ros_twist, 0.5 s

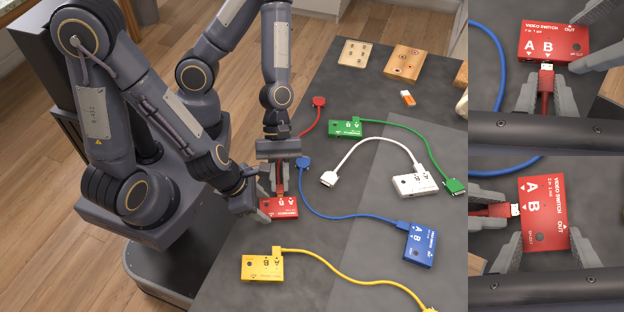R 355 -73 18, 47 19 -86, 38 -92 0, 55. L 370 -3 18, 27 -64 -72, -92 -39 0, 19. Camera 504 -470 767, -29 54 -79, 92 39 -8

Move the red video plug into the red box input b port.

right_twist: {linear: {x: 0.000, y: 0.002, z: 0.002}, angular: {x: 0.00, y: 0.00, z: 0.02}}
right_gripper: {position: 0.045}
left_twist: {linear: {x: 0.004, y: -0.010, z: 0.001}, angular: {x: 0.00, y: 0.00, z: 0.00}}
left_gripper: {position: 0.000}
